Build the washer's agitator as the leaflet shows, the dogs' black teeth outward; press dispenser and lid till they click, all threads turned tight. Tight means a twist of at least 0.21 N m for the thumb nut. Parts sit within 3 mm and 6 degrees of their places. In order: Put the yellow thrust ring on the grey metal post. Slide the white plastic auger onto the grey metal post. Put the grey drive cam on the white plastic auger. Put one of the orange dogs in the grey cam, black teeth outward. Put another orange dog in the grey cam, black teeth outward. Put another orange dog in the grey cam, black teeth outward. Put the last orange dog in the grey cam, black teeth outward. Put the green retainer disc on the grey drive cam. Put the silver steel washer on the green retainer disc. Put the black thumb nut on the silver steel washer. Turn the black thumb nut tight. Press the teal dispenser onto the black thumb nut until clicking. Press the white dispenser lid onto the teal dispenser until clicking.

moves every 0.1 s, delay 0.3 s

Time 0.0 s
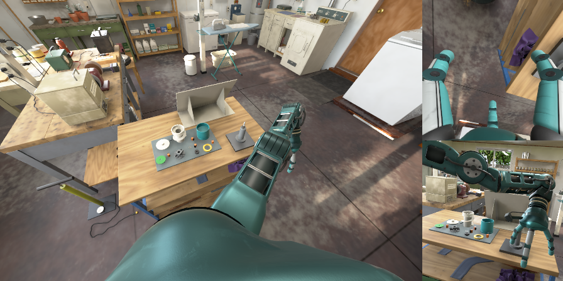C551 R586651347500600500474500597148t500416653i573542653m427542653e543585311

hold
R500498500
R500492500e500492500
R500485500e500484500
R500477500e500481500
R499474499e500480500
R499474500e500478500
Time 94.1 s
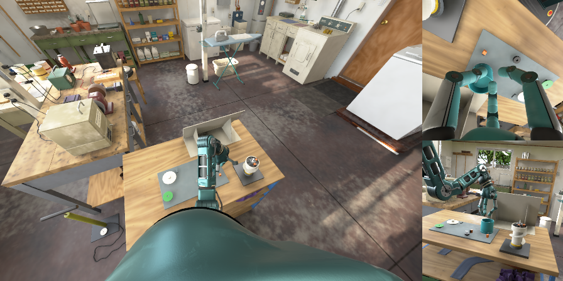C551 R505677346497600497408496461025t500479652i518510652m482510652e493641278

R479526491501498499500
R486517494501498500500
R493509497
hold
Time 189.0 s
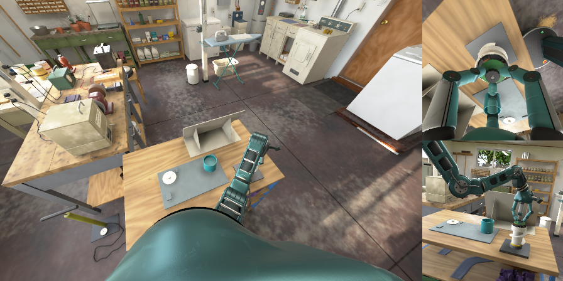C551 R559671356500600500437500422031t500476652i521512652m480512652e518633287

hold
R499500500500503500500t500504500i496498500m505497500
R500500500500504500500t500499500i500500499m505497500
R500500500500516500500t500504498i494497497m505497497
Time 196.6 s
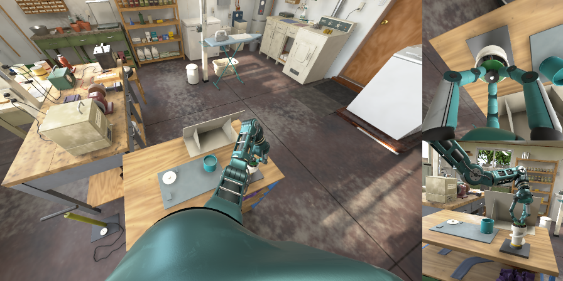C551 R559672355500600500411500545029t500476652i519511652m481511652e518621302

Ri501501500
hold
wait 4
R501499500
hold
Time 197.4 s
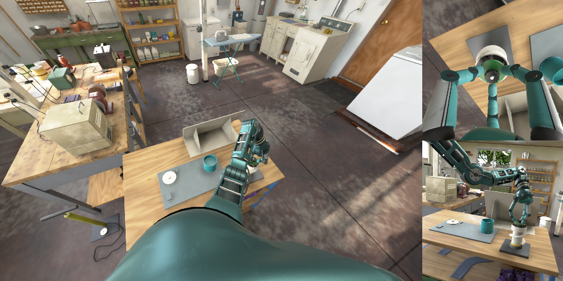C551 R559672355500600500411500545040t500472653i524514652m476514652e519620302

hold
hold
R499489500t500495499i505503500m495503500
R495479501500498500500t500490499i509505500m490505500
R476477504500493500500t500485500i513508500m486508500
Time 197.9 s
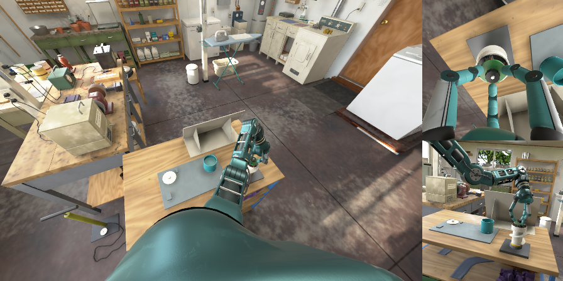C551 R559671355500600500411500545040t500472653i524514652m476514652e519620302

R455485507500486500500t500483500i515509500m485509500
R439496510500481500500t500482500i516509500m484509500
R432506511499479500500t500485500i514508500m486508500
R430516511499478500500
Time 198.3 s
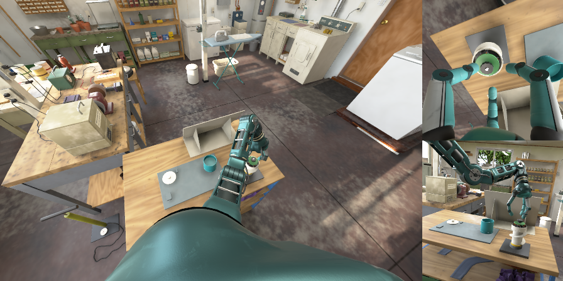C551 R553664357500600501408500539063t500459652i534520652m465520653e517621303

R432522512499478500500
R437528512500479500500
R443531511500481500500
R451531508500484501500
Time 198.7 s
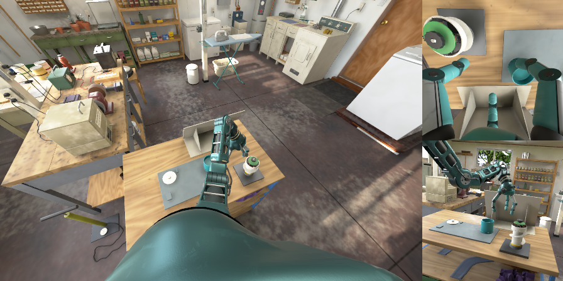C551 R527668361501600500401501510098t500442653i549528653m450529653e503627300

R460526505501488501500
R472520503501492501500
R482514502501495501500
R491507501500497501500
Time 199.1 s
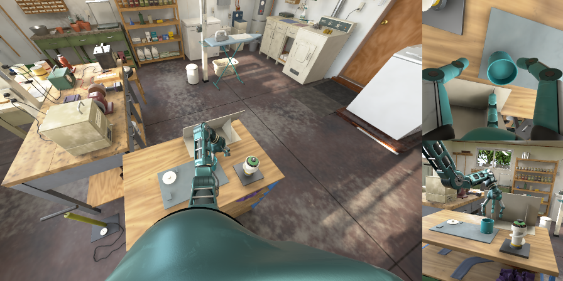C551 R504680365501600499401501485100t500442653i550529652m450529653e492629298

R497503500
hold
hold
hold
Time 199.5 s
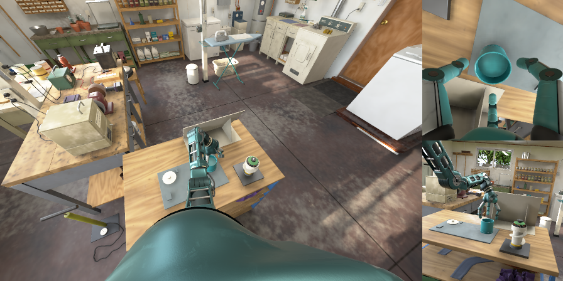C551 R497685366500600499402500478100t500442653i550529652m450529653e488630297

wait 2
R499509500500498500500
R499518500500496500500
R499524500
R499522500
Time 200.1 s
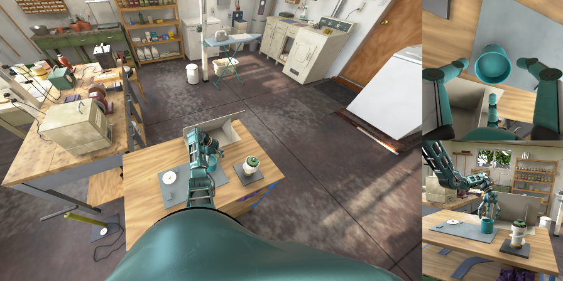C551 R497685366500600500402500478100t500442653i550529652m450529653e488630297

R499515501501500500500
R500507501
R500502500
hold
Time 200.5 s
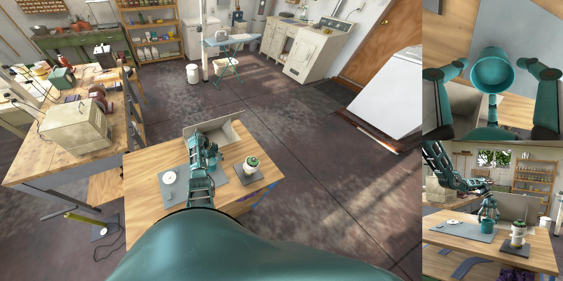C551 R497694366500600499403500475100t500442653i550529652m450529653e488630297

hold
hold
Rt500505500i496498500m504498500
hold
Rt500505500i496498500m504498500
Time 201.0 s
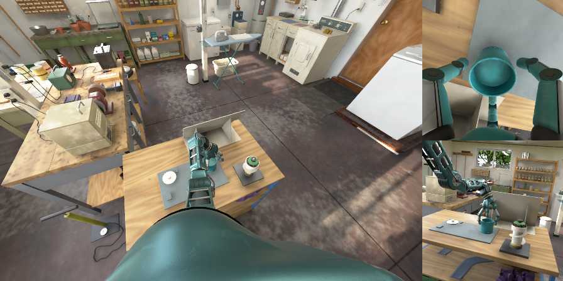C551 R497695366500600500403500475100t500442653i550529652m450529653e488630296

Rt500504500i496497500m504498500
Rt500504500i496497500m504498500
Rt500504500i496497500m504498500
Rt500505500i496497500m504498500
Rt500499500i499500500m504498500
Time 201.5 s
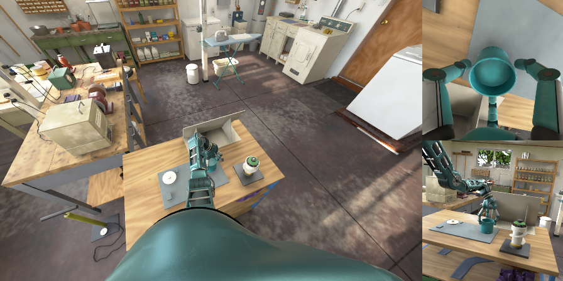C551 R497695366500600500403500475090t500448653i546527652m454527653e488630296

Rt500499500m504497500
Rt500504499i495497499m504498499
Rt500512499i487492498m512493498
Rt500518497i479488495m520488495
Rt500519496i477487494m522487494
hold
Ri477487495
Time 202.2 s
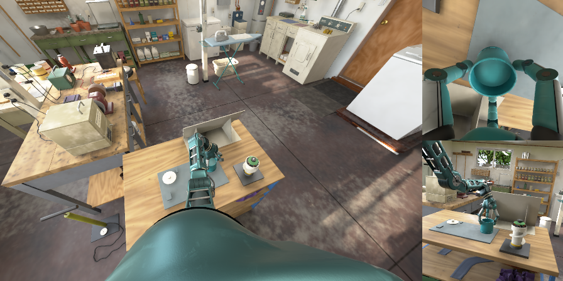C551 R497695366500600500403500475080t500451653i542525652m459524652e488630296

Rt500517497
hold
R501494500
R502485500
R507474501500501500500
R516463502500504499500
R526453501500506498500
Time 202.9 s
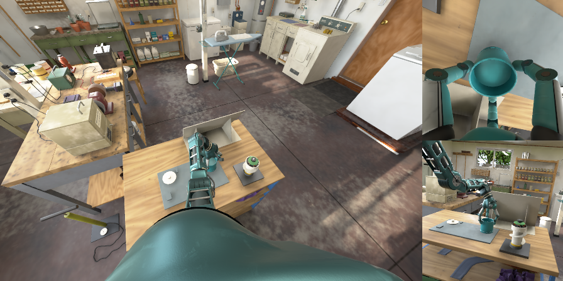C551 R497693366500600500403500475079t500452652i542524652m459523652e488630296

R534449499500508498500
R539448496499509499500
R541450493499511500500
R544453489500512500500
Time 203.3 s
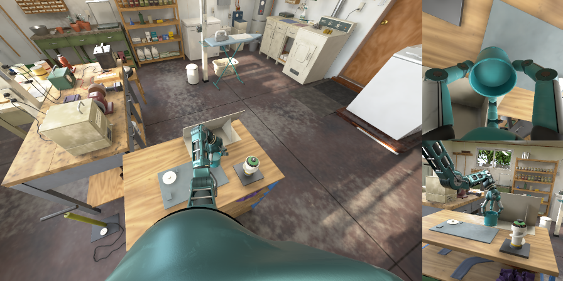C551 R505678366502600500402502480079t500452652i542524652m460523652e490630297

R548457486500513501500
R553464485500514501500
R557473487500516501500i477488495m522489495
R557485489500516501500i477488495m522489495
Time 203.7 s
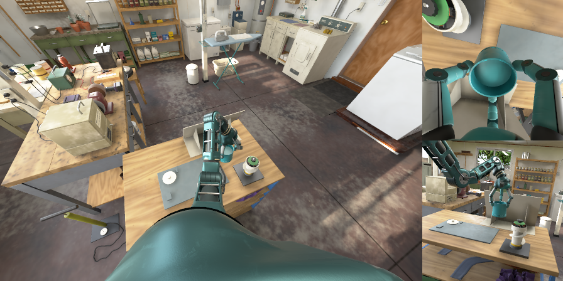C551 R522658363502600500400502496079t500452652i542524652m460523652e498627301

R555494492500514500500i477488495m522489495
R546502494499511500500i477488495m522489495
R536507495499509500500i477488495m522489495
R525507497500506499500i477488495m522489495
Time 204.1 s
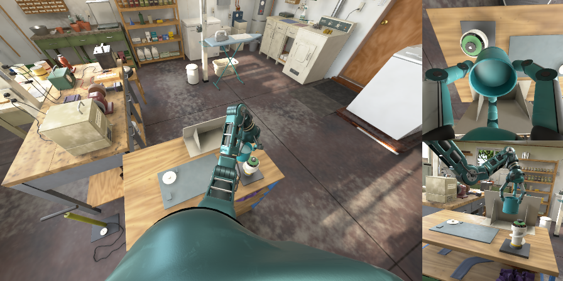C551 R544648358500600501402500518079t500452652i542524652m460523652e510622304

R515505498500504499500i477489495m522489495
R507502499i476489495m522489495
Ri476489495m522489495
R500500500i476489495m522489495
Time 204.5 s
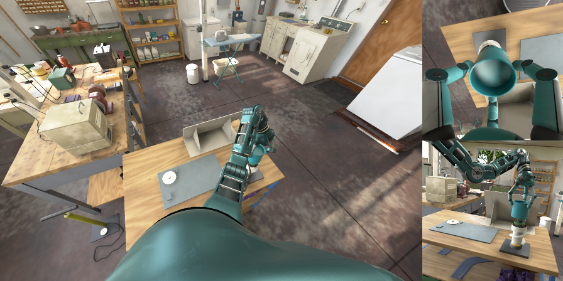C551 R558651356500600500404500529079t500452652i542524652m460523652e518618304

R500500500i476489495m522489495
Ri476489495m522489495
Ri476489495m522489495
Ri476489495m522489495
Ri476489495m522489495
Ri476489495m522490495
Ri476489495m522490495
Ri476489495m522490495
R500503500501500500500i476489495m522490495
R500510501i476489495m523490495
R500517500i476489495m523490495
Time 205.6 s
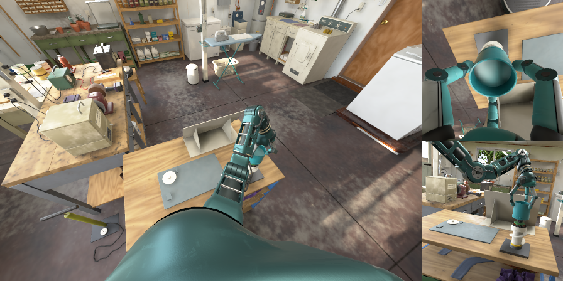C551 R560651356500600500404500530079t500452652i542524652m459523652e519618304

R500521500i476490495m523490495
R500519500i476490495m523490495
R500514500i476490495m523490495
R500510500i476490495m523490495
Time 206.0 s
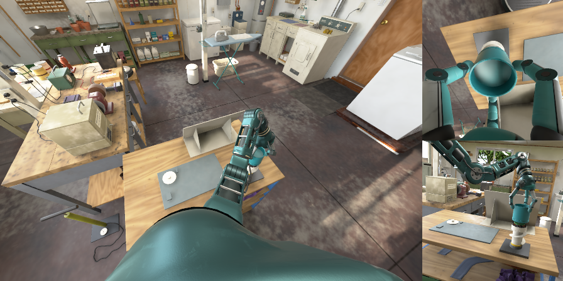C551 R560656356500600500404500530079t500452652i542524652m460523652e519619303

R500508500i476490495m523490495
R500505500i476490495m523490495
Ri476490495m523490495
Ri476490495m523490495
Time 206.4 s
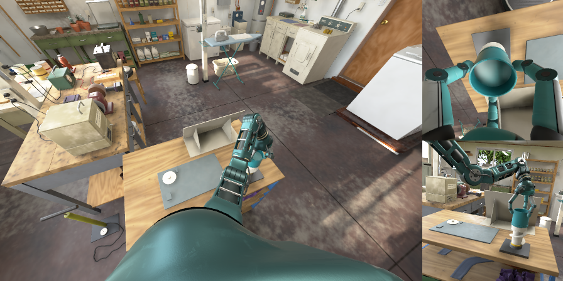C551 R560662356500600500404500529079t500452652i542524652m460523652e518621302

Ri476490495m523490495
Ri476490495m523490495
R500501500i475490495m523491495
R500504500i475490495m523491495
R500507500i475490495m523491495
R500507500i475490495m523491495
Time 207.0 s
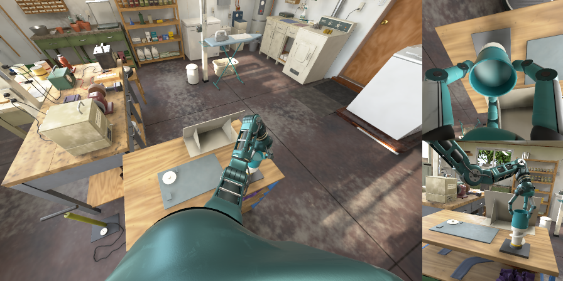C551 R560663356500600500404500530079t500452652i542524652m460523652e518621302

R500509500i475490495m523491495
R500512500i475490495m523491495
R500513500i475491495m523491495
R500514500
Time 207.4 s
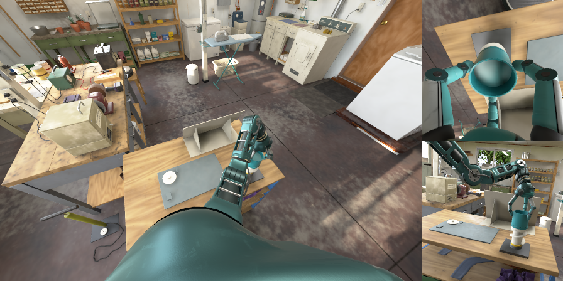C551 R560664356500600501404500529079t500452652i542524652m460523652e519621302

R500515500
hold
R500515500
hold
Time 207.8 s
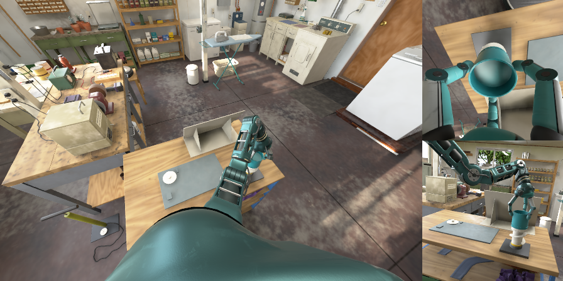C551 R560665357501600501404500529079t500452652i542524652m460523652e519621303

R500516500
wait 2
R500512500t500509499i489493499m511494498
R500509500t500501500i500500501m500500501
R500506500t500499500i501500500m499500500
R500503500t500498500i501501500m499501500
R500498500t500498500i501501500m499501500
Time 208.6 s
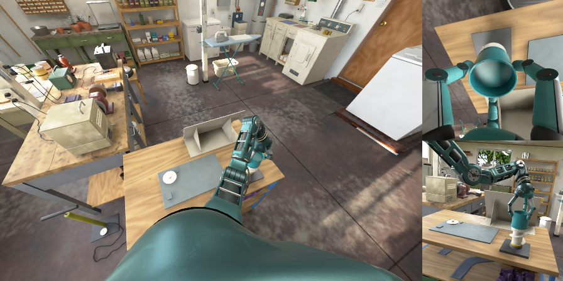C551 R560665357501600501404501529079t500452652i542524651m459523652e519621303

Rt500497500i501501500m498501500
Rt500494500i505503500m494504500
hold
R500496501i503502500
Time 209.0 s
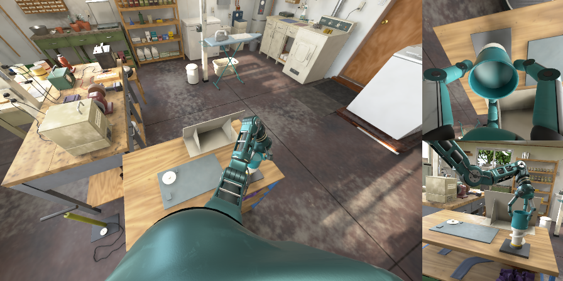C551 R559665356500600500404500529084t500450652i545526652m458524652e518622301

R500492501
R500486500
R500483499
R500483499
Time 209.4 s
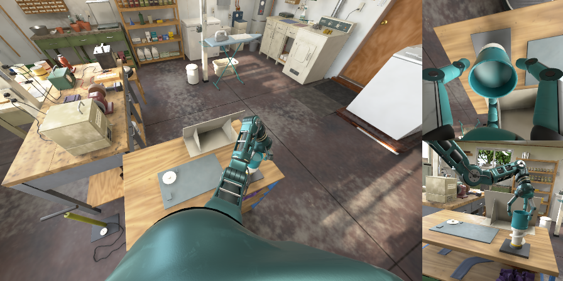C551 R560664356500600501404500530095t500444652i549528652m452528652e518622301

R500487500
R500493500
hold
hold
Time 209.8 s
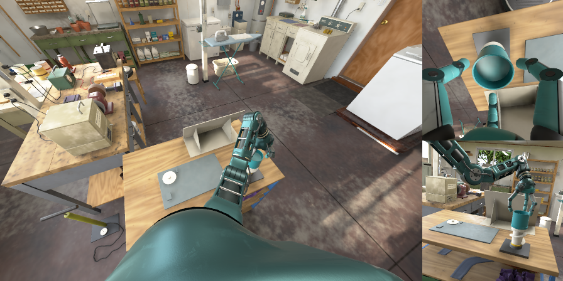C551 R560658356500600501404500529096t500444652i549528652m452528652e519620302

hold
hold
R495491500500499500500t500506500i494497500m505497500
R487484500500497501500t500512500i490494500m510494500
R469485500500491501500t500513500i489494500m511494500
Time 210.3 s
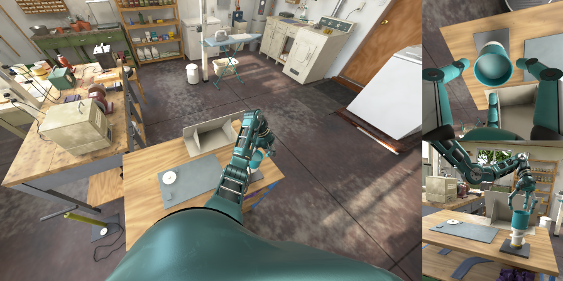C551 R560656356500600500404500530096t500444652i549528652m452528652e519620303

R451493498500486501500t500512500i489494500m510494500
R437498496500482500500t500511500i490494500m510494500
R431500493500479500500t500511500i490494500m510494500
R429503491500477500500t500511500i490494500m510494500
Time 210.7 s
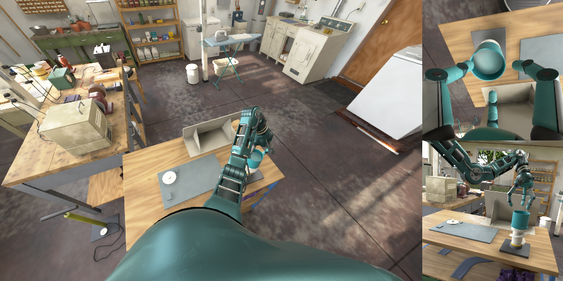C551 R554652356499600501403499524077t500454652i541524652m460523652e516621303

R430506491499476500500t500511500i491495500m510494500
R431509492499475500500t500501500i499499500m502499500
R432513493499474499500t500507498i492495498m509495497
R432517495499473498500t500502500i497498500m503498500
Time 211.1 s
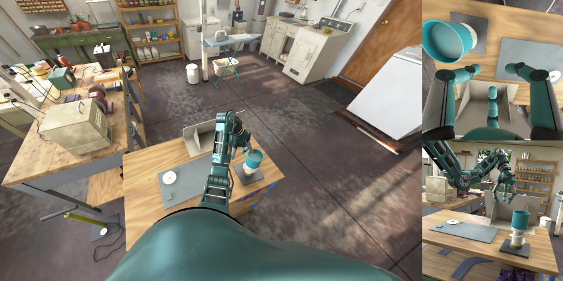C551 R527651354500600501400500496050t500468652i529517652m471517652e502629297

R432521498499473498500
R434525500500474498500t500501500i499499500m501499500
R436529502501476498500t500508497i490494496m510494496
R438533503501477499500t500501500i499499500m502499500
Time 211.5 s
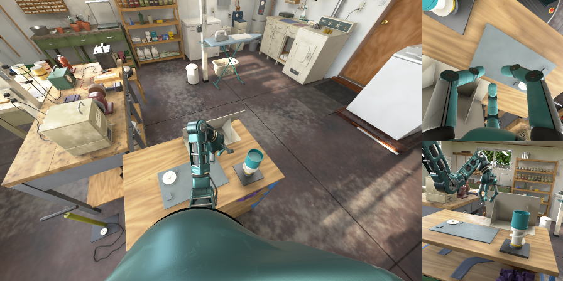C551 R499656351502600500408502460033t500475651i522513651m479512651e489635289

R439535503500478500500t500505499i494496498m507496498
R441537500500480501500t500496502i505503502m494503502
R442539497500482502500i504502502m495503502
R445540493500484502500
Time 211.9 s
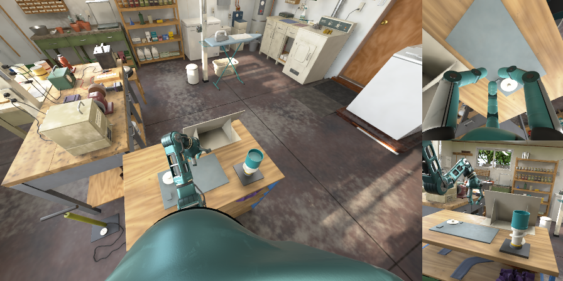C551 R473668352506600501428505431022t500480650i517510650m484509650e479638283

R449539491500485503500
R458534489499488503500t500499500
R467528490499491503500
R477521492499493503500
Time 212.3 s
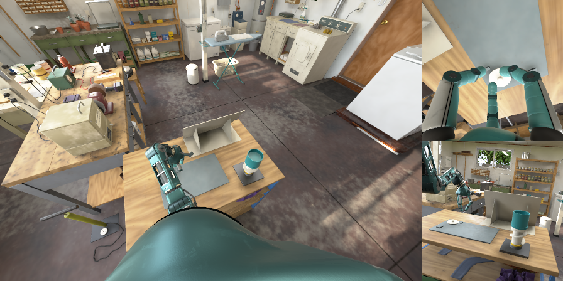C551 R449683350505600502449504414031t500476652i521512652m480512652e472637279

R485514494499495503500
R492507497
R497503499
hold
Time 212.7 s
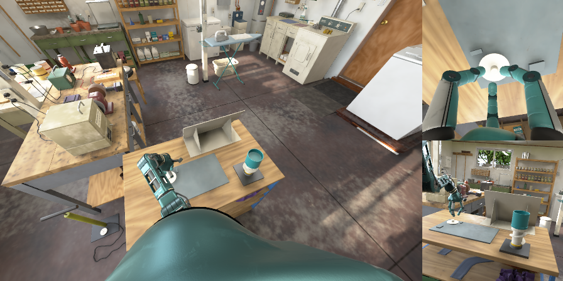C551 R434695346502600500462501408033t500475652i521512652m479512653e468636278

hold
hold
hold
hold
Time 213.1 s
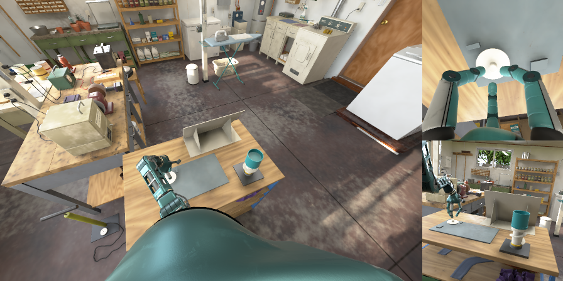C551 R432697345500600500464500407033t500475652i521512652m479512653e467636278

R500508500
R500516500
R501521500
R500519500
R500513500
R500506500
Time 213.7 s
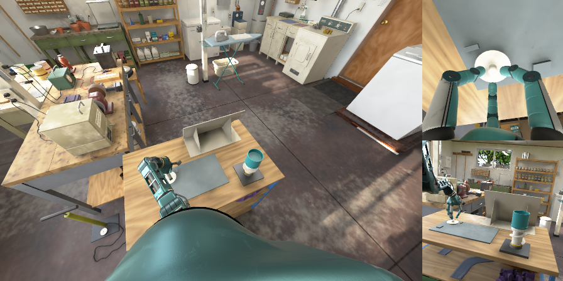C551 R432702345500600500464500407033t500475652i521512652m479512653e467636278

hold
hold
hold
Rt500502500i498499500m503498500
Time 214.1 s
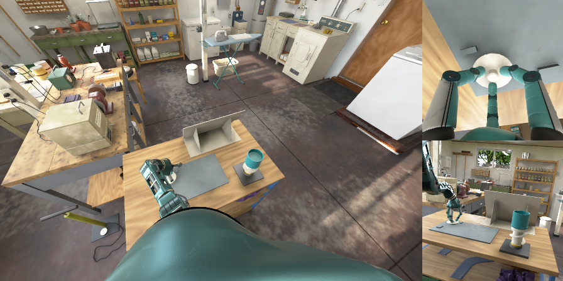C551 R432706345500600500464500407033t500475652i521512652m479512653e466636279

Rt500504500i496498500m505497500
Rt500504500
Rt500504500i496498500m505497500
Rt500504500i496498500m505497500
Rt500504500i496498500m505497500
Rt500504500i498499500m501499499
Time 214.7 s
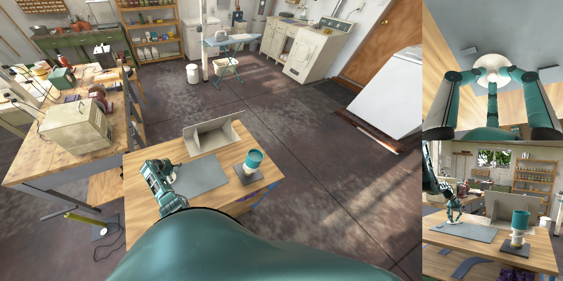C551 R432706345500600500464500407025t500479652i519511652m483510653e467636279

Rt500501500i497498499m504498498
Rt500505498i492495496m509495495
Rt500509495i487492492m514492492
Rt500510495i486492492m515491492
hold
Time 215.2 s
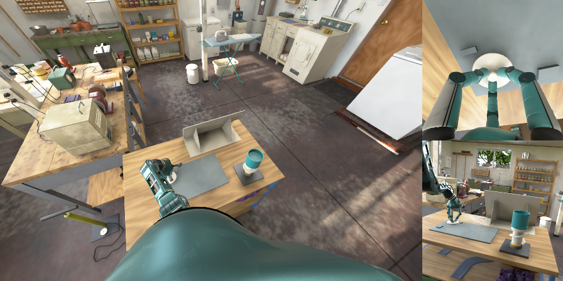C551 R432706345500600500464500407019t500482653i516509653m485508653e467636279

Rt500508496i489494494m512493494
hold
hold
R501490501
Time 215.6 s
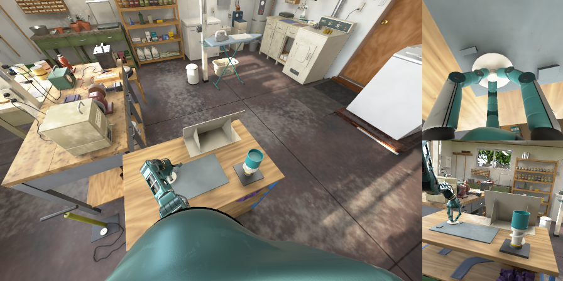C551 R432706345500600500464500407017t500483652i515509652m487508652e467636279

R504479502501501499500
R516468507501505499500
R530463511501508498500
R542459514502511497500
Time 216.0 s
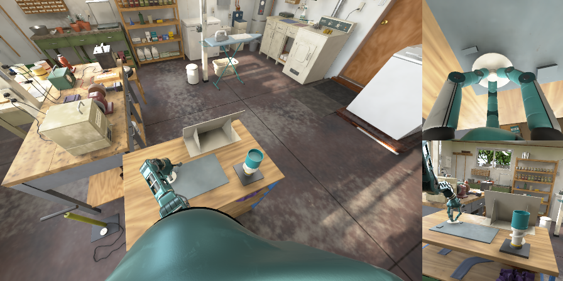C551 R432704346500600500464500407017t500483652i515509652m487508652e467636278

R548459513502514497500t500509495i487492493m514492492
R553459510501516497500
R555460506500517498500
R556462503499518499500t500509496
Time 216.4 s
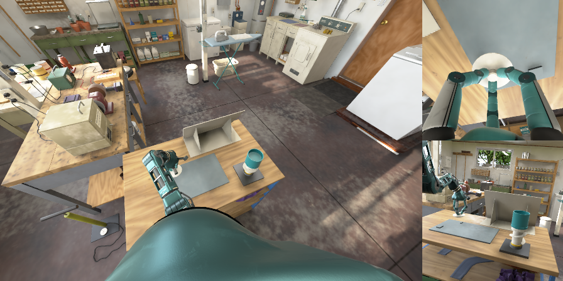C551 R445689350503600503452504412017t500483652i515509652m487508652e471638278

R557464500499519500500
R559465499499520500500
R561468497499522501500
R563471498499523502500
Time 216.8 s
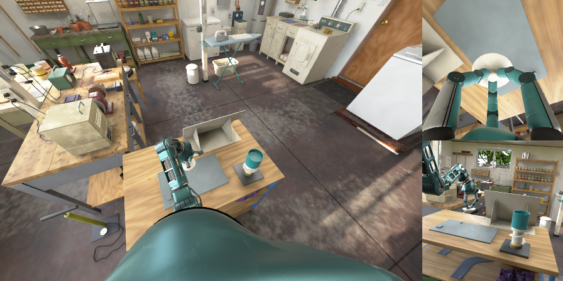C551 R468673352505600502433505426017t500483651i515509652m487508652e477638281

R564474499500525502500
R565478502500525502500
R566482504500525502500
R567486507499525501500
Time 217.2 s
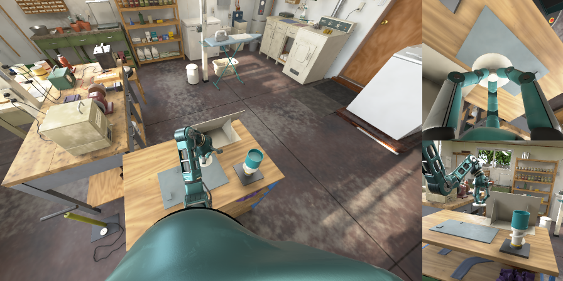C551 R493660351502600500413502450017t500483651i515509652m487508652e485637285

R567489509500525500500
R567493509500523500500
R566495509500521500500
R562497507500519499500
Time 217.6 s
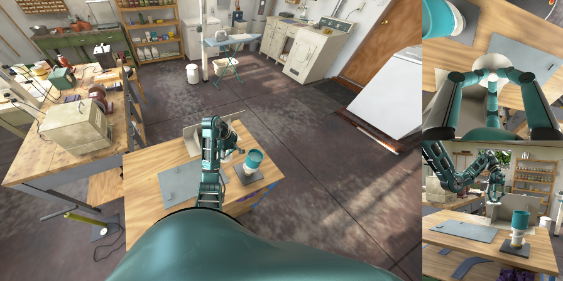C551 R520653353499600500401499484017t500483651i515509652m487508652e497632294

R555499505500517499500
R544500503500513499500
R534500501500509499500
R522500500501506498500
